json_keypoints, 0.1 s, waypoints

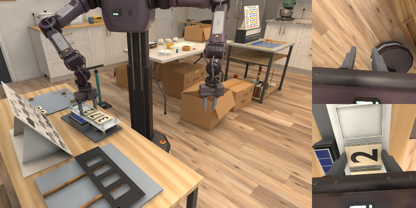R 433 -122 62, 0 0 -100, -88 48 0, 74. L 360 517 116, 0 0 -100, 26 -97 0, 34. Base. Camera 1335 486 618, -86 -22 -46, -24 97 -1
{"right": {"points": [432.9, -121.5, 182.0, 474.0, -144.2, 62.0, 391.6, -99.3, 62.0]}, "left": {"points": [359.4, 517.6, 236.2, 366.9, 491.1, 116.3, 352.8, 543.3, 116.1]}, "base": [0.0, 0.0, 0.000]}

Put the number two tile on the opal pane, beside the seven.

{"right": {"points": [431.7, -121.9, 181.4, 478.7, -146.7, 62.0, 387.4, -97.1, 60.9]}, "left": {"points": [359.7, 515.9, 237.0, 367.2, 490.1, 116.9, 352.6, 542.1, 117.0]}, "base": [0.0, -0.1, 0.000]}
